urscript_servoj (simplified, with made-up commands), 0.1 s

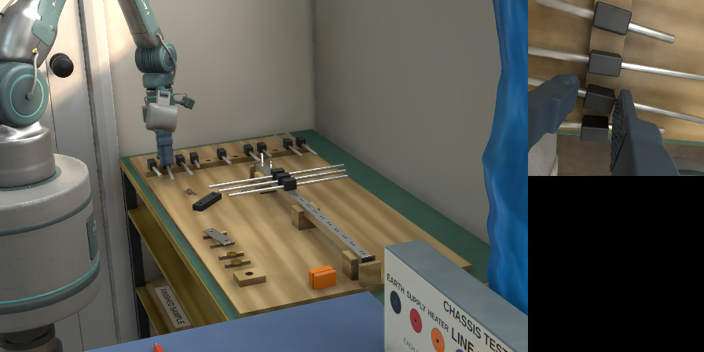R joints -43 34 123 -9 26 -129, 358 282 49, 1 -9 -100, 1 -100 9, 37. Torso joints 147. Base. Camera 177 -1748 707, 19 92 -33, 97 -22 -5
servoj([-0.7505, 0.5968, 2.1452, -0.1598, 0.4557, -2.2521])
rq_move(150)
set_torso([0.147])
set_base([0.000, 0.000, 0.0000])

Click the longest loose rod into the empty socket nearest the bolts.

servoj([-0.7516, 0.6030, 2.1422, -0.1603, 0.4542, -2.2505])
rq_move(178)
